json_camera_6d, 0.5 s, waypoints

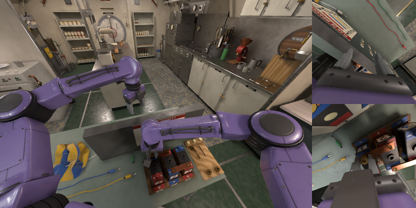R -18 259 534, -1 75 66, 100 0 2, 26. L -99 19 543, 0 75 66, 65 -50 57, 66. Base. Head 12 41. Camera 693, 0 -76 -65
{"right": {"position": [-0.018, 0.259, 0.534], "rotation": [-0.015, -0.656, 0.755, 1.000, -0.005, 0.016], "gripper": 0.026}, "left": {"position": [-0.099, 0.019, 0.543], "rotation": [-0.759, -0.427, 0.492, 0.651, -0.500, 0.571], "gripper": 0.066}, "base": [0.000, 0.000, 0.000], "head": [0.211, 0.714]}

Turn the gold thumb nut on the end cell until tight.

{"right": {"position": [-0.018, 0.260, 0.534], "rotation": [-0.586, -0.532, 0.612, 0.811, -0.379, 0.447], "gripper": 0.036}, "left": {"position": [-0.099, 0.018, 0.544], "rotation": [-0.755, -0.434, 0.492, 0.656, -0.500, 0.565], "gripper": 0.066}, "base": [0.000, 0.000, 0.000], "head": [0.211, 0.714]}
